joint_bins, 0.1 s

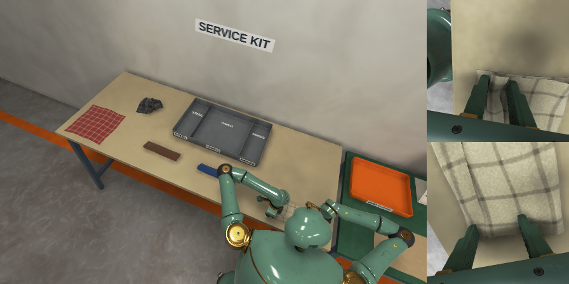R joints 125 39 -101 129 -109 98 -27, 413 -130 15, -2 0 -100, 100 -8 -2, 54. L joints 113 35 -88 136 130 -111 40, 386 110 15, 6 1 -100, 99 -13 5, 26. Torso joints 156. Base. Camera -253 277 1287, 59 18 -78, 37 -93 7

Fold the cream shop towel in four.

128 128 128 128 128 128 128 125 128 128 128 125 130 128 126 69 128 128 128 128
